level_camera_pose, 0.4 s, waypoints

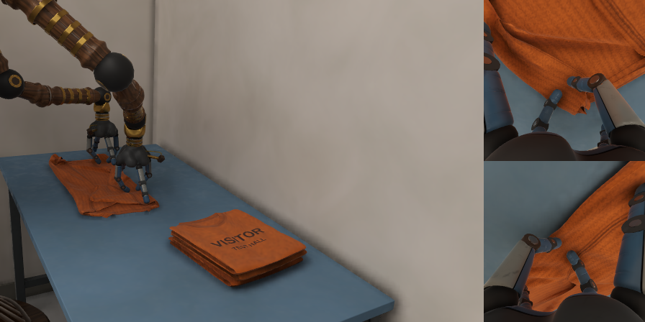R -373 669 1713, -4 100 8, -84 0 -54, 22, tips 0 -21 179, 144 0 160, 0 20 178, -146 0 157. L -568 663 2017, 4 100 -8, -84 0 -54, 22, tips 0 21 179, 146 0 157, 0 -20 179, -146 0 157. Base. Camera 1489, 2 30 96, 100 -7 0
R407667678496600508416500446022t500500500i500500500m500500500r500500500 L358666754504600492416500446022t500500500i500500500m500500500r500500500 B500500500

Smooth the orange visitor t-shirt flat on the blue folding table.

R407668678496600506416500446030t500498502i502500498m500505503 L356666757504600493416500446023m500499500
